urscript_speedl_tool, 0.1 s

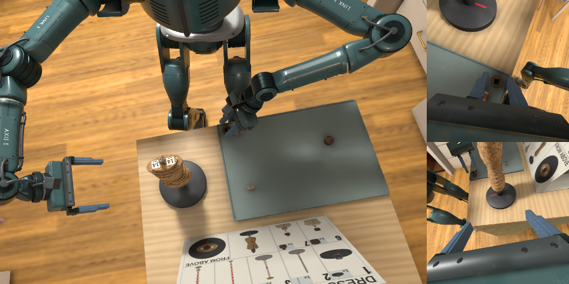R -355 715 147, 68 71 18, 25 0 -97, 110. L -32 850 349, -51 84 -19, -34 0 94, 40. Base. Camera 900, -8 94 33, 100 9 0

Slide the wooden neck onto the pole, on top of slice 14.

speedl(in_tool([0.000, 0.000, 0.000, 0.00, 0.00, 0.00]), a=5) # right
rq_move(0) # right
speedl(in_tool([-0.040, 0.001, 0.063, 0.03, 0.00, -0.05]), a=5) # left
rq_move(163) # left
set_base([0.000, 0.000, 0.00])
